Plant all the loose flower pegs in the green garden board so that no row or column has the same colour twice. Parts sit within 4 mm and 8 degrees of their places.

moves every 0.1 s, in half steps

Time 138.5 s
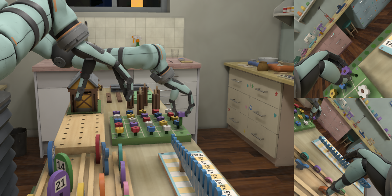C513 R476534402500600500599500515081t513490603i518589604m503590605e437513329 L526567486499600499401499485019t513477605i521445605m506444605e431520502

L502522504
L496512502
hold
Lt502488497i498506499
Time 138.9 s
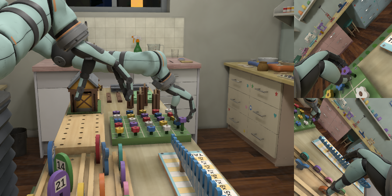C513 R476534402500600500599500515081t513490603i518589604m503590605e437513329 L527571487500600500401500484019t513477605i521445605m506444605e432520501

hold
hold
hold
hold
L496496502
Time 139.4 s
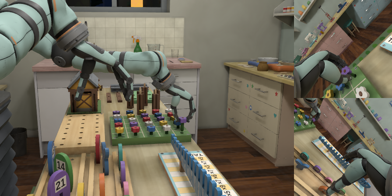C513 R476534402500600500599500515081t513490603i518589604m503590605e437513329 L527571487500600500401500484020t513477605i520444606m506444605e432520501

hold
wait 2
L497498500
L497504500500502500500
L494512501
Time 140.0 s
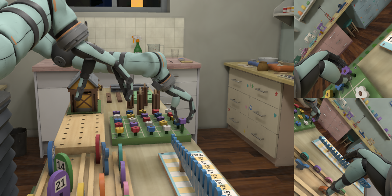C513 R476534402500600500599500515081t513490603i518589604m503590605e437513329 L527572487500600500401500485020t513477605i520444606m506444605e432520501

L494518501500502500500
L497520500
L497516500
L497508500
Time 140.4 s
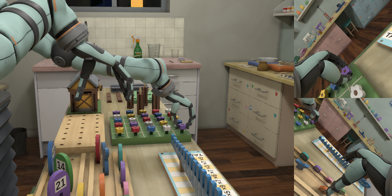C513 R476534402500600500599500515081t513490603i518589604m503590605e437513329 L527577487500600500401500485020t513477605i520444606m506444605e432520499

L496500502
hold
hold
Lt501491498i499505499m499504499
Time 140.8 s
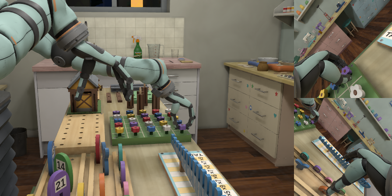C513 R476534402500600500599500515081t513490603i518589604m503590605e437513329 L527577487500600500401500485020t513477605i520444606m506444605e432520499

L497498500t500497500i500502500m500501500
Lt500501500i500499500m500499500
Lt500501500i500499500m501499500
Lt500502500i500498500m500498500
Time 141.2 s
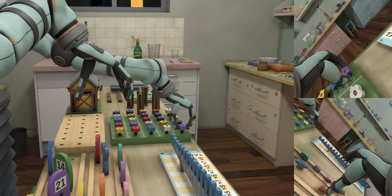C513 R476534402500600500599500515081t513490603i518589604m503590605e437513329 L527577487500600500401500485023t513478605i520443606m506443605e432519499

L497492500t500502500i500497500m500497500
L497484500t500506500i500494500m500494500
L494476501t500510500i500490500m500489500
L494462501t500515500i500486500m500485500
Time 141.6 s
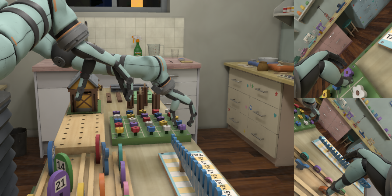C513 R476534402500600500599500515081t513490603i518589604m503590605e437513329 L527573487500600500401500485038t513485605i520435606m506434606e432520500

L494446501t500517499i500484499m500483499
L486426502t500518499i500483499m500482499
L478414504t500518498i500486499m500484500
L462412505e485512529
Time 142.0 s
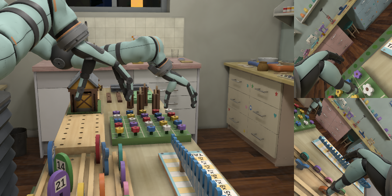C513 R476534402500600500599500515081t513490603i518589604m503590605e437513329 L524557487500600500401500485080t513507604i520415605m506413605e430522504

L448416508i500495499
L436424511i500497499
L425434513
L419444514
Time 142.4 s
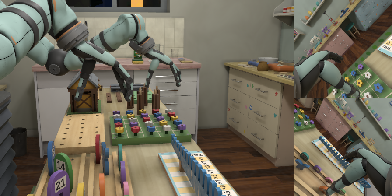C513 R476534402500600500599500515081t513490603i518589604m503590605e437513329 L509542490501600500401501485080t513511603i520411604m506411605e423528510

L420454513
L430466510
L443478509
L459486506
